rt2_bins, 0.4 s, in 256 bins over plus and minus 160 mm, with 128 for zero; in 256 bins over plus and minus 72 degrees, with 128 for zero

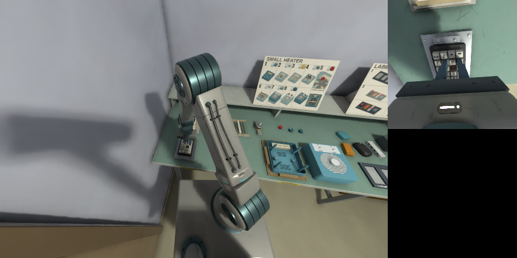R 427 195 49, 0 0 -100, -14 -99 0, 23. Base. Camera -2 151 767, 60 1 -80, 1 -100 0

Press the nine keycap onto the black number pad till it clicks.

0 128 128 131 128 128 128 255 128 128 128
